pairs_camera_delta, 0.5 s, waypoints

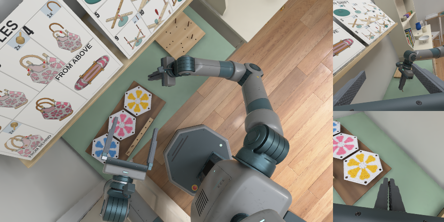R -79 -170 1096, -61 7 79, -4 -100 6, 5. L -103 52 722, 19 -92 34, 93 28 25, 128. Camera 1201, -1 -5 -100

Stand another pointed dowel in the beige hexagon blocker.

R: position x=+59 y=-212 z=+10 rotation rx=+0.8 ry=+1.5 rz=+33.0 grip=-4 | L: position x=+0 y=+0 z=+0 rotation rx=+0.1 ry=+0.0 rz=+0.0
